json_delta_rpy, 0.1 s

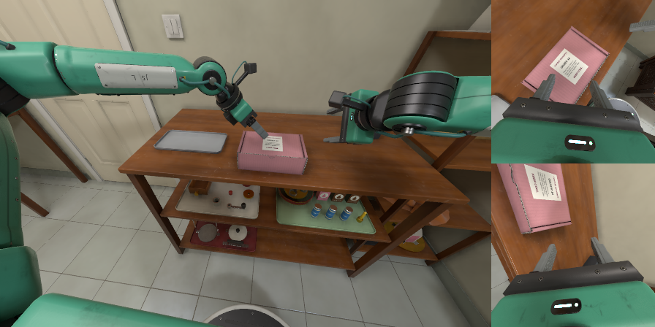R 591 -168 180, 77 24 -59, 61 0 79, 70. L 605 37 149, 31 -57 -77, -88 -47 0, 71. Base. Head 8 40. Camera 138 11 399, 76 11 -65, 14 -99 0

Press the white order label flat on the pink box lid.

{"left": {"position": {"x": -3.2, "y": 19.5, "z": 7.8}, "rotation": {"roll": 0.0, "pitch": 0.0, "yaw": 3.1}, "grip": 0.67}}
